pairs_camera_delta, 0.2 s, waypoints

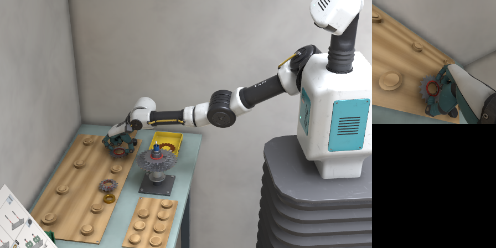R -251 105 2129, 0 86 52, -95 -16 28, 30, tips 16 16 107, 16 78 108, 6 44 68, -10 41 60, -22 41 54. Base. Camera 1208, 0 -85 -52

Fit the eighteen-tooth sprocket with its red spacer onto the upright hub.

position x=+0 y=+0 z=+0 grip=-1 thumb thumb_x=+0 thumb_y=+0 thumb_z=+0 index index_x=+0 index_y=+0 index_z=+0 middle middle_x=+0 middle_y=+0 middle_z=+0 ring ring_x=+0 ring_y=-1 ring_z=+2 little little_x=+1 little_y=-1 little_z=+2 | base forward=+0 left=+0 turn_left=+0.0
